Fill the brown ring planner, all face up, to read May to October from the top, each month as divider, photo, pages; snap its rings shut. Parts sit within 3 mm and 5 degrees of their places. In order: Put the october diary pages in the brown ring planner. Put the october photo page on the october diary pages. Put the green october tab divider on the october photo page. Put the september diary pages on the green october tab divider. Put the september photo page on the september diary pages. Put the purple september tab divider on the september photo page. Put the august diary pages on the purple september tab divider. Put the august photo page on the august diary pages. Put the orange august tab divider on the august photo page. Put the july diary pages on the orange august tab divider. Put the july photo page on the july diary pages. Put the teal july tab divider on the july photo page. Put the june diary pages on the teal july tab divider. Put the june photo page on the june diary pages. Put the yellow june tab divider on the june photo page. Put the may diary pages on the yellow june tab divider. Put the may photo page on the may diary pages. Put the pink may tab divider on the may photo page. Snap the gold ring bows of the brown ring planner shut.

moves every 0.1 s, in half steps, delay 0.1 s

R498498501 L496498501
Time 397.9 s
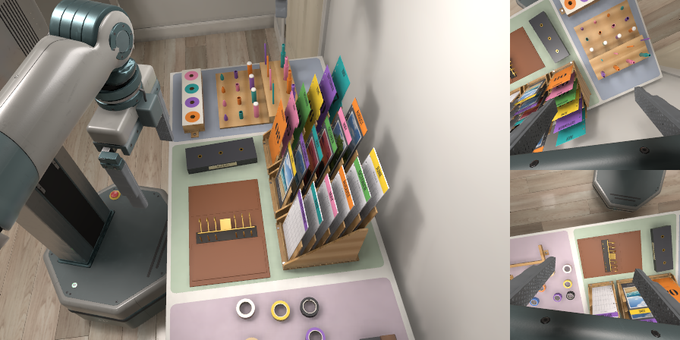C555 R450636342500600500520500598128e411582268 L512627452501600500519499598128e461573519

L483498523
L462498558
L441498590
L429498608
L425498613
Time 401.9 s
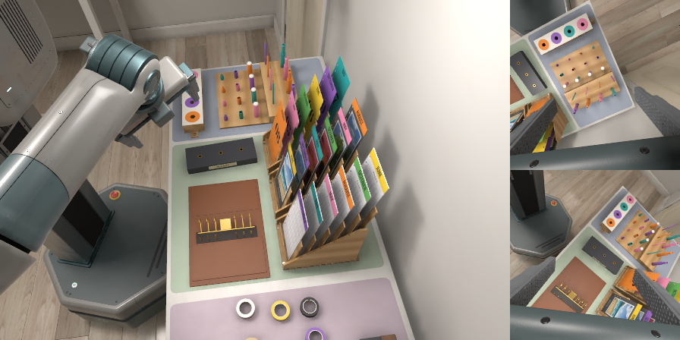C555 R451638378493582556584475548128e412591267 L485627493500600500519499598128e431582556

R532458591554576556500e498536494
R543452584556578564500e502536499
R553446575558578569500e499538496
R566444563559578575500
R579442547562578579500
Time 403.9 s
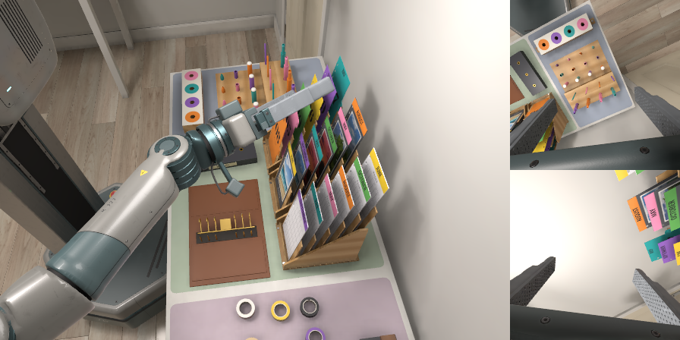C555 R521627370588500548464564567128e412620269 L485627493500600500519499598128e431582556

R531566430561542544500e508532514
R522566434556540539500e508530514
R515562440550538534500e507526513
R508560446545534529500e507520513
R504554453538530525500
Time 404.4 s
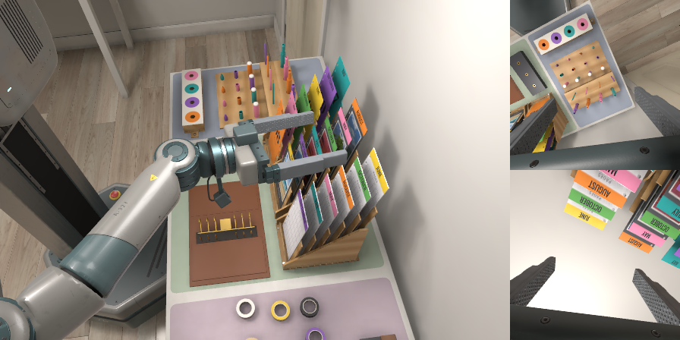C555 R526641357597512523475522594128e413626271 L485627493500600500519499598128e431582556

R500546461532526520500
R498538468525522516500e505516509
R496530476520516513500e504510507
R497518482513512509500e503504503
R497510490e503502503
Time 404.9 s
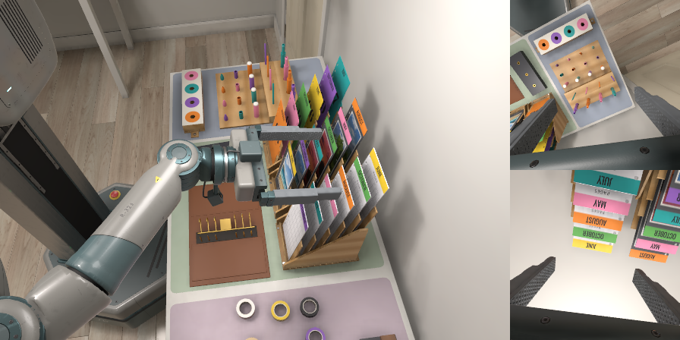C555 R527649351597520511488501599128e414629273 L485627493500600500519499598128e431582556

hold
R498500499
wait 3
R496498499
R493496498
hold
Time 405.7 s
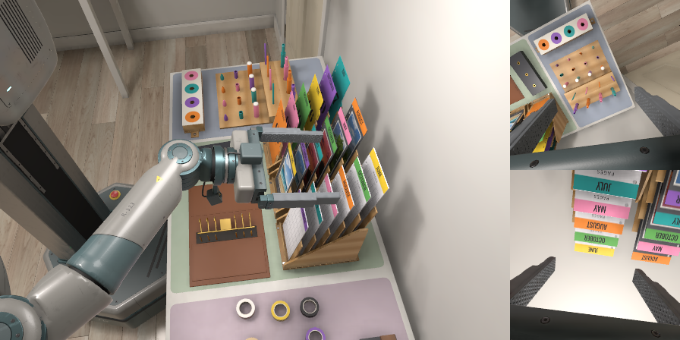C555 R526650350597521510489500599128e414629273 L485627493500600500519499598128e431582556

hold
hold
hold
R519516501500500500482
R540534502
R557550504
